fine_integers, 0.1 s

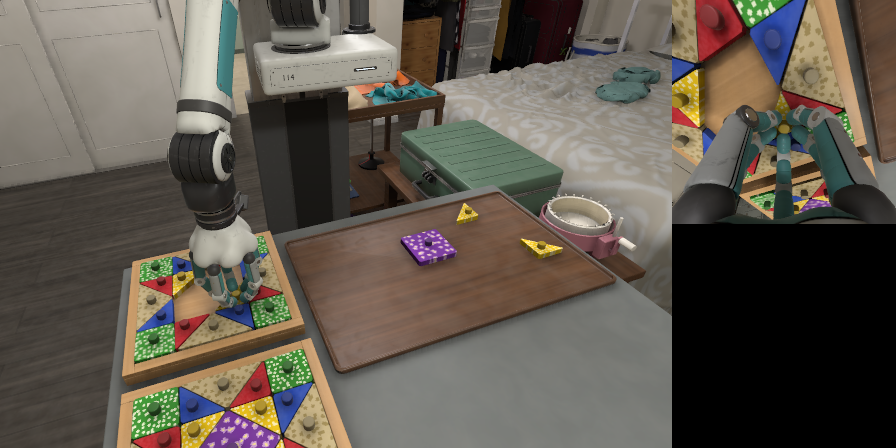R 588 -232 46, 0 0 -100, 97 23 0, 20, tips 0 -18 147, 18 -6 147, 11 14 147, -11 14 147, -17 -6 147. Base. Camera 1124 -172 537, -80 18 -58, 25 97 -4
58768,-23215,4621,-19463,-24628,48,1965,0,-1791,14688,1755,-564,14725,1076,1444,14745,-1067,1394,14736,-1681,-572,14678,0,0,0

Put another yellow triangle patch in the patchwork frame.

58763,-23210,5120,-19468,-24633,63,2050,0,-1850,14692,1691,-527,14714,1076,1444,14645,-1067,1494,14636,-1761,-571,14687,-1,-1,0
